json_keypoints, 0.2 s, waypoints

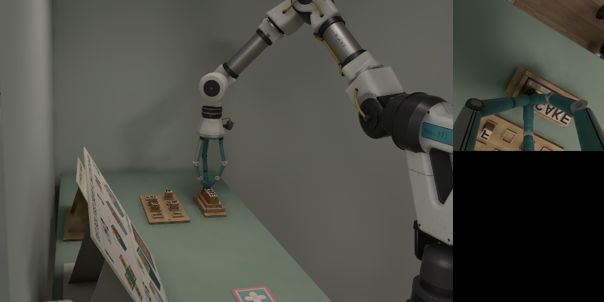R 351 -584 866, 0 0 -100, 15 99 0, 0, tips 0 -4 200, 4 4 200, -6 3 199. Base. Camera 911 639 1331, -44 -86 -26, -90 43 8
{"arm": {"points": [351.2, -584.2, 985.7, 349.3, -594.0, 865.7, 352.3, -574.2, 865.7], "thumb": [0.0, -3.6, 199.9], "index": [4.2, 3.7, 200.3], "middle": [-5.9, 3.3, 199.2]}, "base": [0.0, 0.0, 0.000]}

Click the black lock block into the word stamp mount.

{"arm": {"points": [350.0, -582.8, 988.8, 348.1, -594.1, 868.8, 351.5, -571.5, 868.8], "thumb": [0.0, 7.4, 195.9], "index": [-8.8, -5.3, 194.3], "middle": [6.1, -3.7, 194.2]}, "base": [0.1, 0.1, 0.000]}
